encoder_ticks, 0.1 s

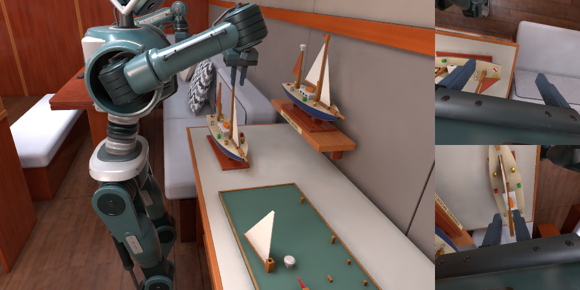R joints 114 2 -97 88 118 -71 -16, 379 126 344, -3 24 -97, -99 -15 0, 22. L joints 89 123 -59 130 -69 111 -168, 174 458 360, 1 -1 -100, 0 100 -1, 110. Torso joints 483. Base. Camera 197 -957 629, 9 89 -44, 100 -9 2
3347,2071,943,3051,3392,1237,1870,22,3055,3443,1372,3532,1266,3310,139,110,483,0,0,2048

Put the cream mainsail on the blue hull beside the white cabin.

3340,2178,917,3148,3372,1232,1835,22,3055,3443,1372,3531,1266,3310,138,110,483,0,0,2048
